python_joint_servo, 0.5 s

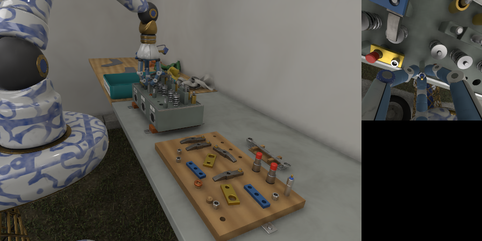R joints -70 36 -46 97 30 59 112, 440 286 121, 0 0 -100, -15 -99 0, 11, tips 0 -13 147, 12 7 147, -12 7 148. Torso joints 515. Base. Camera 163 -577 354, 41 82 -41, 90 -43 4
arm.servo_j([-1.219, 0.630, -0.799, 1.700, 0.520, 1.036, 1.961])
arm.gripper.move(0.011)
arm.move_thumb(0.000, -0.013, 0.147)
arm.move_index(0.012, 0.007, 0.147)
arm.move_middle(-0.012, 0.007, 0.148)
torso.move(0.515)
base.move(0.000, 0.000, 0.000)

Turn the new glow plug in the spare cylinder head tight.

arm.servo_j([-1.037, 0.548, -0.527, 1.702, 0.325, 0.979, 1.008])
arm.gripper.move(0.022)
arm.move_thumb(0.000, -0.018, 0.146)
arm.move_index(0.017, 0.010, 0.146)
arm.move_middle(-0.016, 0.009, 0.147)
